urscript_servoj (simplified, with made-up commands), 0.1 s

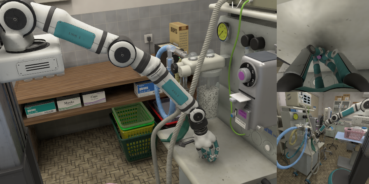R joints 11 109 33 0 22 -36, 719 -125 715, 27 -5 -96, 88 43 22, 17, tips 0 -2 141, -3 13 134, -16 15 139, -25 -5 142, -8 -12 145. Torso joints 939. Camera 167 -988 1521, 25 87 -42, 95 -30 -7
servoj([0.1872, 1.9076, 0.5709, -0.0067, 0.3842, -0.6206])
rq_move(228)
set_thumb([0.000, -0.002, 0.141])
set_index([-0.003, 0.013, 0.134])
set_middle([-0.016, 0.015, 0.139])
set_ring([-0.025, -0.005, 0.142])
set_little([-0.008, -0.012, 0.145])
set_torso([0.939])

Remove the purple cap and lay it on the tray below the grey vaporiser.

servoj([0.1873, 1.8967, 0.5883, -0.0067, 0.3774, -0.6207])
rq_move(217)
set_thumb([0.000, 0.012, 0.130])
set_index([-0.017, 0.006, 0.124])
set_middle([-0.012, -0.017, 0.122])
set_ring([0.011, -0.016, 0.120])
set_little([0.021, 0.009, 0.119])
